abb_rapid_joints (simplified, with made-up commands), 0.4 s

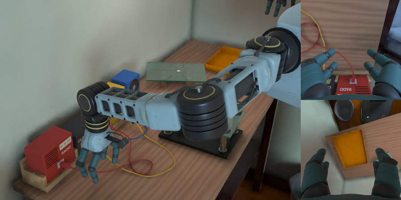R joints 122 88 -98 116 -78 111 120, 362 -392 1078, 0 0 -100, 0 100 0, 112, tips 19 -66 131, 19 66 131, -19 66 131, -19 -66 131. L joints 91 102 -106 100 -93 76 103, 333 550 865, 0 1 -100, -25 97 1, 71, tips 19 44 128, 19 -43 128, -19 -41 128, -19 42 128. Torso joints 682. Base. Camera -352 1058 1599, 60 -61 -52, -71 -70 1
T_ROB_R: MoveAbsJ [121.8,88.4,-98.1,116.2,-78.2,110.7,120.0], v10, fine, tool0;
T_ROB_R: g_MoveTo 111.7;
T_ROB_R: Set_thumb [18.6,-65.9,131.1];
T_ROB_R: Set_index [18.6,65.7,131.2];
T_ROB_R: Set_middle [-18.6,65.7,131.2];
T_ROB_R: Set_ring [-18.6,-65.7,131.2];
T_ROB_L: MoveAbsJ [91.3,102.3,-105.8,99.8,-93.2,75.6,102.7], v10, fine, tool0;
T_ROB_L: g_MoveTo 71.4;
T_ROB_L: Set_thumb [18.6,44.4,128.2];
T_ROB_L: Set_index [18.6,-43.2,128.5];
T_ROB_L: Set_middle [-18.6,-40.6,128.1];
T_ROB_L: Set_ring [-18.6,41.5,128.1];
Set_torso [682.3];
Set_base [0.0,0.0,0.0];

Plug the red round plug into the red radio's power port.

T_ROB_R: MoveAbsJ [121.8,88.3,-98.1,116.1,-78.2,110.7,120.0], v10, fine, tool0;
T_ROB_L: MoveAbsJ [94.4,123.7,-99.0,124.3,-94.9,87.3,105.6], v300, fine, tool0;
T_ROB_L: g_MoveTo 85.1;
T_ROB_L: Set_thumb [18.6,51.0,131.2];
T_ROB_L: Set_index [18.6,-50.6,131.5];
T_ROB_L: Set_middle [-18.6,-50.9,131.2];
T_ROB_L: Set_ring [-18.6,50.3,131.3];
Set_base [0.1,0.0,0.0];
